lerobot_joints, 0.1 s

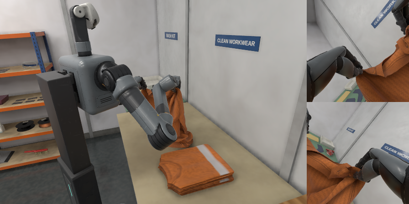R joints 3 47 -26 135 10 -41 34, 539 -115 408, 52 26 -82, 72 39 58, 2, tips 14 33 124, 24 51 125, 6 52 126, -13 49 122. L joints 27 49 -76 133 -50 -96 92, 462 90 402, 76 12 -64, -64 -10 -76, 0, tips 17 -38 124, 24 -50 125, 6 -48 125, -13 -47 121. Torso joints 857. Base. Camera -320 -872 791, 61 69 -38, 73 -68 -6
{"right_j1.pos": 3.2, "right_j2.pos": 46.6, "right_j3.pos": -26.3, "right_j4.pos": 135.1, "right_j5.pos": 10.4, "right_j6.pos": -41.4, "right_j7.pos": 33.8, "right_grip.pos": 2, "right_thumb_x.pos": 14.4, "right_thumb_y.pos": 33.0, "right_thumb_z.pos": 124.5, "right_index_x.pos": 23.8, "right_index_y.pos": 51.0, "right_index_z.pos": 125.1, "right_middle_x.pos": 5.6, "right_middle_y.pos": 52.1, "right_middle_z.pos": 126.0, "right_ring_x.pos": -12.7, "right_ring_y.pos": 48.9, "right_ring_z.pos": 121.8, "left_j1.pos": 27.4, "left_j2.pos": 49.1, "left_j3.pos": -76.3, "left_j4.pos": 133.1, "left_j5.pos": -50.3, "left_j6.pos": -95.6, "left_j7.pos": 92.5, "left_grip.pos": 0, "left_thumb_x.pos": 17.1, "left_thumb_y.pos": -37.8, "left_thumb_z.pos": 124.2, "left_index_x.pos": 23.7, "left_index_y.pos": -49.8, "left_index_z.pos": 124.7, "left_middle_x.pos": 5.6, "left_middle_y.pos": -48.2, "left_middle_z.pos": 125.0, "left_ring_x.pos": -12.6, "left_ring_y.pos": -47.4, "left_ring_z.pos": 121.1, "t1.pos": 857.0, "forward.pos": 0.0, "left.pos": 0.0, "turn_left.pos": 0.0}

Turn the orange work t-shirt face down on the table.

{"right_j1.pos": 3.1, "right_j2.pos": 46.6, "right_j3.pos": -26.3, "right_j4.pos": 135.1, "right_j5.pos": 10.3, "right_j6.pos": -41.4, "right_j7.pos": 33.9, "right_grip.pos": 0, "right_thumb_x.pos": 18.8, "right_thumb_y.pos": 56.0, "right_thumb_z.pos": 116.8, "right_index_x.pos": 22.9, "right_index_y.pos": 38.9, "right_index_z.pos": 120.4, "right_middle_x.pos": 5.6, "right_middle_y.pos": 44.0, "right_middle_z.pos": 121.7, "right_ring_x.pos": -12.5, "right_ring_y.pos": 47.7, "right_ring_z.pos": 120.8, "left_j1.pos": 27.4, "left_j2.pos": 49.1, "left_j3.pos": -76.3, "left_j4.pos": 133.2, "left_j5.pos": -50.3, "left_j6.pos": -95.6, "left_j7.pos": 92.5, "left_grip.pos": 0, "left_thumb_x.pos": 18.9, "left_thumb_y.pos": -59.1, "left_thumb_z.pos": 116.3, "left_index_x.pos": 22.7, "left_index_y.pos": -37.0, "left_index_z.pos": 119.7, "left_middle_x.pos": 5.6, "left_middle_y.pos": -41.5, "left_middle_z.pos": 121.4, "left_ring_x.pos": -13.1, "left_ring_y.pos": -48.2, "left_ring_z.pos": 121.0, "t1.pos": 857.1, "forward.pos": 0.0, "left.pos": 0.0, "turn_left.pos": 0.0}
